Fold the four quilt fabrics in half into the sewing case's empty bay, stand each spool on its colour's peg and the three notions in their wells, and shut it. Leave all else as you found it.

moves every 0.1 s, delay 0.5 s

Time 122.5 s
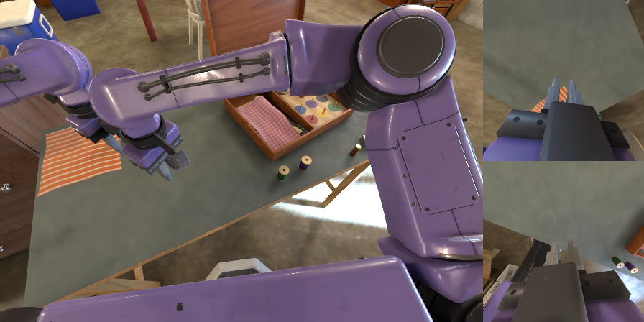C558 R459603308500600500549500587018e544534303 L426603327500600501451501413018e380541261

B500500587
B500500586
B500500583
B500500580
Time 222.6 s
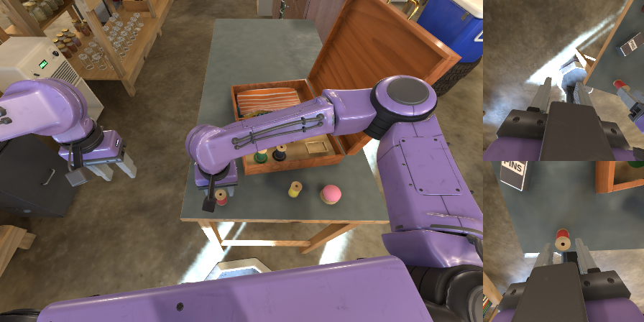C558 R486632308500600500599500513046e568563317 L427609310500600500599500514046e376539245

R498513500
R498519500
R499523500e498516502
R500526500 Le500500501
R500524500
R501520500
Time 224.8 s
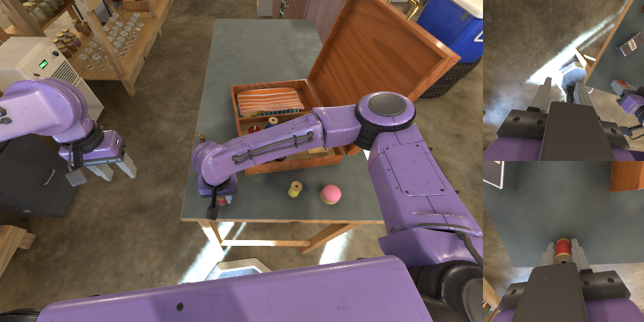C558 R486645308500600500599500513031e567571318 L427609310500600500599500514046e376539245

R500481499
R500467500
R500458500e505476498
R501452501e506475497
R502451504
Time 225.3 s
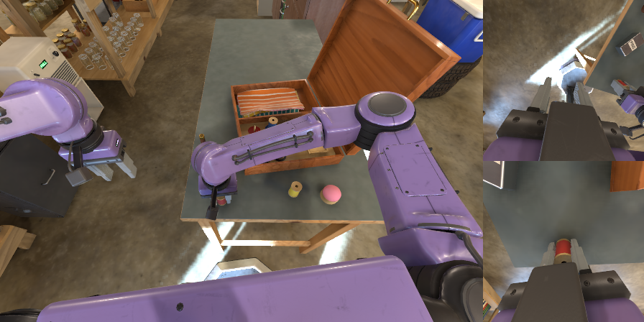C558 R486645308500600500599500513030e567571318 L427609310500600500599500514046e376539245

R507459516
R512469529
R516481540e518498497
R519490545
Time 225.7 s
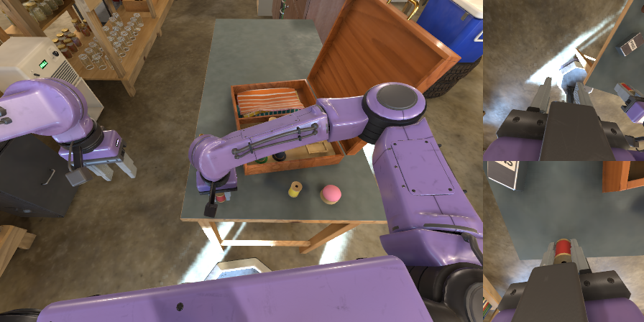C558 R486637308500600501599500513029e568565318 L427609310500600500599500514046e376539245

R520496547
R520498548
R520499547500499500500e514508498
R520500547e511511499
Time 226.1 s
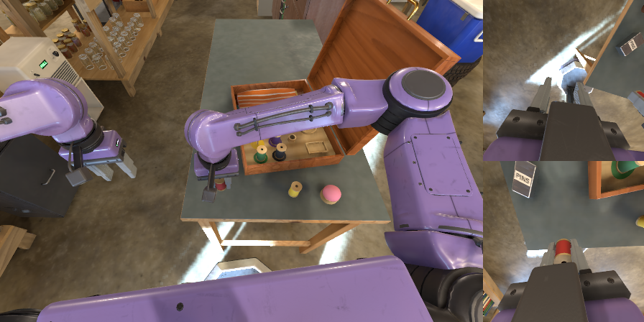C558 R488623312500600501599500513029e571558316 L427609310500600500599500514046e376539246

R520501547e507511500
R520500548e505508500
R520500548e504508500
R520500547e501509501
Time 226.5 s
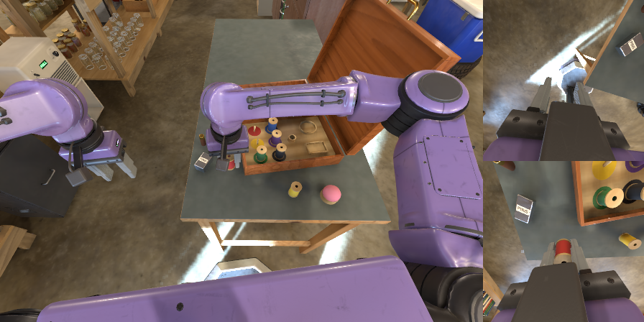C558 R494621326500600500599500513029e577559315 L427609310500600500599500514046e376539245

R520500547
R520500548
R520501548
R519504546e492508502
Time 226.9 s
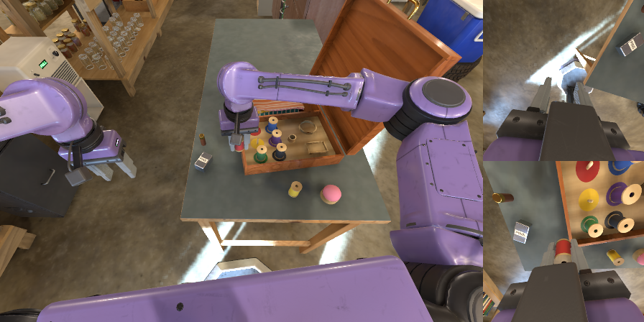C558 R500620342500600500599500513029e580562315 L427609310500600500599500514046e376539245

R516512540e489513504
R513521531
R508526519
R504525509
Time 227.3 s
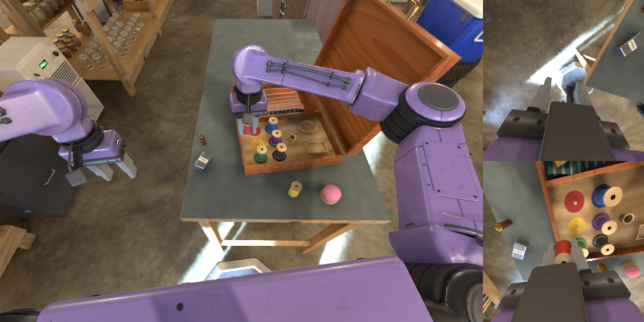C558 R507621357500600500599500513029e580565315 L427609310500600500599500514046e376539245

R501517503
hold
hold
hold
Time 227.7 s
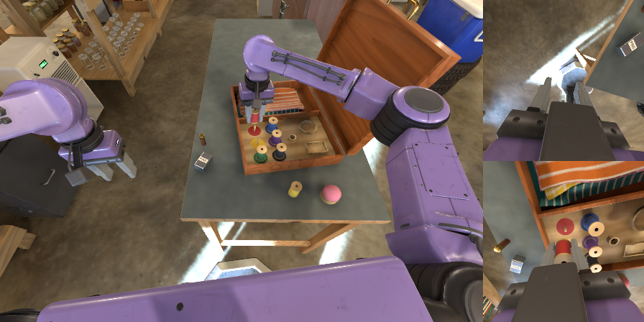C558 R512624371500600500599500514029e576568317 L427609310500600500599500514046e376539245

hold
R500501500
R500502500
R500504499
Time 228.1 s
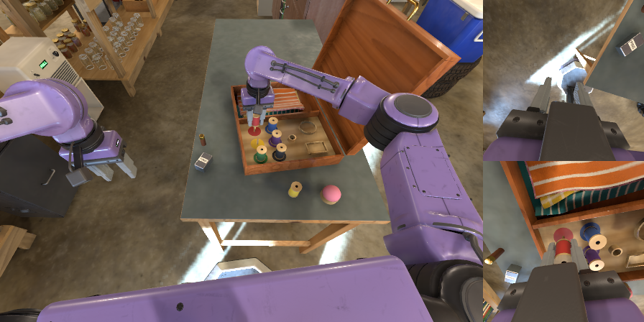C558 R513630373500600500599500514029e576571317 L427609310500600500599500514046e376539245

R499505499
R499506499
R500507500
R500507500
R500507500
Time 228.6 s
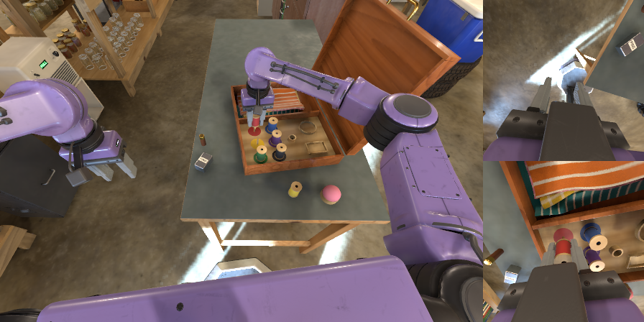C558 R513631373500600500599500513029e576571317 L427609310500600500599500514046e376539245

R500507500
R500508500e501507499
R500508500
R500507500
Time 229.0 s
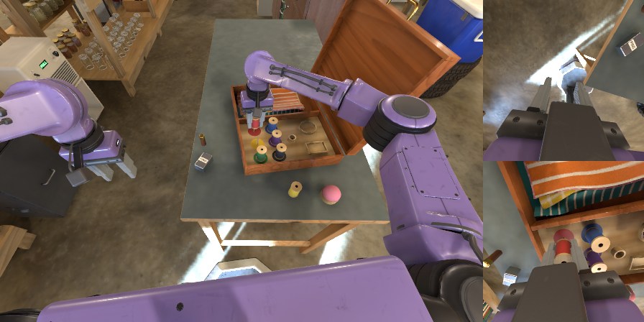C558 R513633373500600500599500513029e575572317 L427609310500600500599500514046e376539245

R500507500
R500507499
R500508499
R500507500
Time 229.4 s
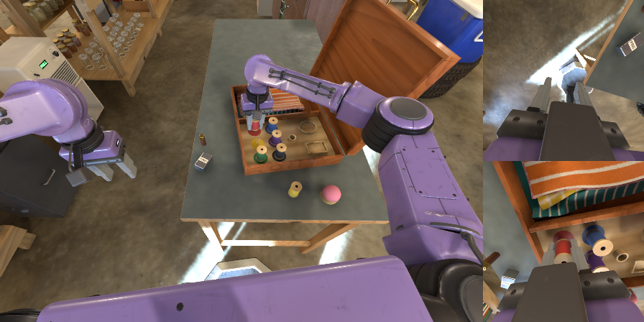C558 R513635373500600500599500514029e575573317 L427609310500600500599500514046e376539245

R500507500
R500505500
hold
R500502500
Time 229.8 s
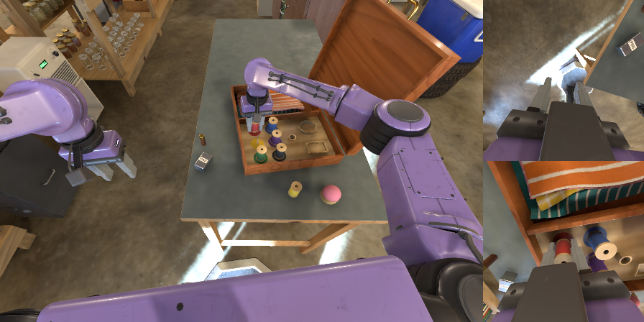C558 R513638373500600500599500513029e575575317 L427609310500600500599500514046e376539245

hold
hold
R500501500500500500517
hold
